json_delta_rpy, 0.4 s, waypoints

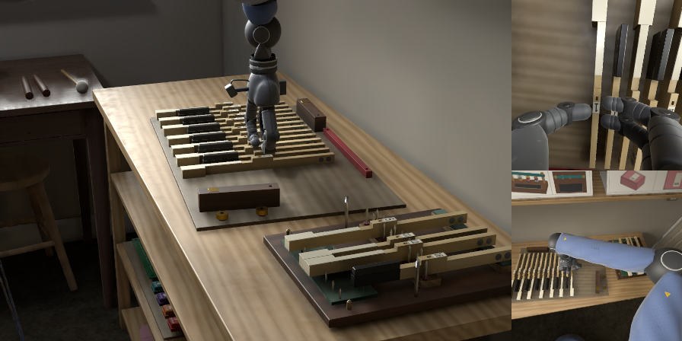R 772 -210 55, 0 0 -100, 9 100 0, 14, tips 0 -19 158, 15 17 160, -15 17 160. Base. Camera 174 -1884 714, 30 88 -37, 94 -33 -1

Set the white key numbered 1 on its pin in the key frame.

{"arm": {"position": {"x": 0.7, "y": 0.4, "z": -18.0}, "rotation": {"roll": 0.2, "pitch": 0.0, "yaw": 0.0}, "thumb": {"thumb_x": 0.0, "thumb_y": -0.1, "thumb_z": -0.1}, "index": {"index_x": 0.0, "index_y": -0.5, "index_z": 0.0}, "middle": {"middle_x": 0.0, "middle_y": -0.5, "middle_z": 0.2}}}
